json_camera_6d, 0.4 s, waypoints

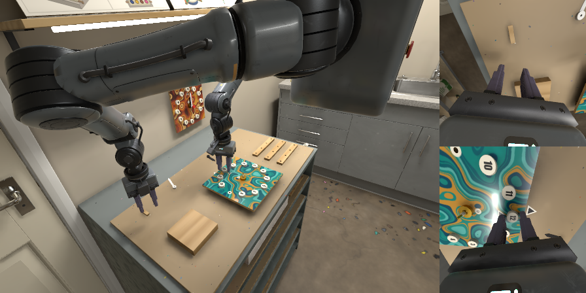R 20 87 940, 7 85 53, -94 -12 32, 31. L -240 194 731, 7 85 52, 85 -32 42, 36. Base. Camera 633, -7 -85 -52
{"right": {"position": [0.020, 0.087, 0.940], "rotation": [-0.335, 0.515, -0.789, -0.940, -0.122, 0.319], "gripper": 0.031}, "left": {"position": [-0.240, 0.194, 0.731], "rotation": [-0.522, -0.415, 0.746, 0.850, -0.323, 0.415], "gripper": 0.036}, "base": [0.000, 0.000, 0.000]}

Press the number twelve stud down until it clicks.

{"right": {"position": [0.019, 0.085, 0.936], "rotation": [-0.343, 0.513, -0.787, -0.937, -0.127, 0.326], "gripper": 0.012}, "left": {"position": [-0.240, 0.194, 0.731], "rotation": [-0.522, -0.415, 0.746, 0.850, -0.323, 0.415], "gripper": 0.036}, "base": [0.000, 0.000, 0.000]}
